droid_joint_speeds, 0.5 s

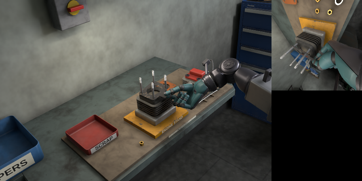R joints 0 97 72 60 -72 104, 695 201 138, 35 92 20, 13 16 -98, 0, tips 15 42 122, 17 52 120, 6 34 73, -8 29 64, -17 31 56. Torso joints 494. Base. Camera 30 644 658, 77 -37 -52, -49 -86 -11

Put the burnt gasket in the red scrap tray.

[0.03, -0.09, -0.007, 0.31, 0.05, -0.11, 1.00, 0.000, 0.000, 0.000, 0.000, 0.000, 0.000, -0.001, -0.002, -0.002, 0.000, 0.000, 0.000, 0.000, 0.000, 0.000, 0.000, 0.000, 0.000, 0.000]
